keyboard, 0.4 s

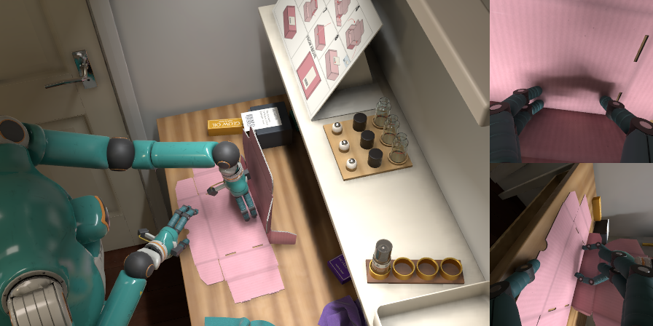R -250 1533 990, 42 47 78, 23 -88 40, 87, tips 0 -56 144, 12 48 147, -12 48 146. L -100 1575 1092, 13 99 4, -36 2 93, 85, tips 0 52 145, 12 -51 145, -12 -50 147. Base. Camera 1595, -5 79 62, 100 6 0

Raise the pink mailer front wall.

R> d8 r20 w2 x10 thumb 0 4 1 L> x2 thumb 0 -1 1
